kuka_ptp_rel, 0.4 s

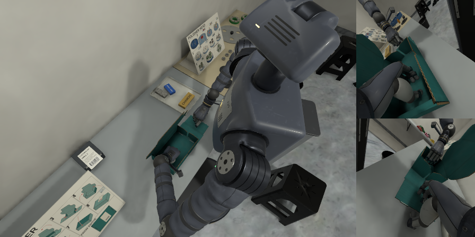R joints -16 62 -58 96 -21 11 35, 163 -254 0, 5 11 -99, 38 92 12, 30, tips 16 16 107, 16 78 107, 6 44 74, -10 40 67, -21 39 60. L joints 25 32 -81 91 68 -41 -68, 271 33 18, 7 -4 -100, 37 93 -1, 28, tips 15 -25 125, 21 -68 126, 4 -67 125, -13 -67 121, -28 -70 109. Torso joints 911. Base. Camera 219 409 1077, 7 -52 -85, -97 -23 6

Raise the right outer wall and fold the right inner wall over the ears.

R: PTP_REL {A1 -1.45, A2 -0.85, A3 2.31, A4 0.38, A5 0.37, A6 1.78, A7 -1.18}
R: GRIP(30.4)
R: SET_thumb({thumb_x -1.1, thumb_y -0.8, thumb_z -0.1})
L: PTP_REL {A1 -0.03, A2 0.10, A3 0.01, A4 0.10, A5 0.02, A6 0.03, A7 -0.03}
L: GRIP(28.9)
L: SET_thumb({thumb_x 0.6, thumb_y -1.7, thumb_z -0.1})
